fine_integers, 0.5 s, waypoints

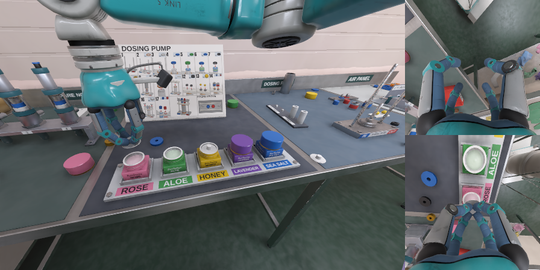R 421 -18 114, 0 -1 -100, -55 84 0, 7, tips 0 -10 123, 10 0 123, 0 10 123, -10 0 123. L 335 292 137, 1 0 -100, -100 1 -1, 59, tips 0 36 123, 36 0 123, 0 -36 123, -36 0 123. Base. Head -29 34. Camera 154 -42 273, 72 -39 -57, -48 -88 0
42139,-1840,11373,8968,-30039,89,664,0,-957,12313,1028,0,12257,0,1047,12293,-985,0,12312,33487,29164,13669,-22092,22214,-78,5937,0,3643,12325,3618,0,12295,0,-3634,12333,-3636,0,12312,0,0,0,-4985,6017

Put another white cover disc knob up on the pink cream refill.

42432,-904,8892,9039,-30061,37,0,0,-39,11833,-186,0,11635,0,-348,11544,404,0,11557,33453,29111,13681,-22092,22216,-82,5966,0,3651,12324,3597,0,12297,0,-3656,12333,-3626,0,12312,6,-1,-2,-4991,6017
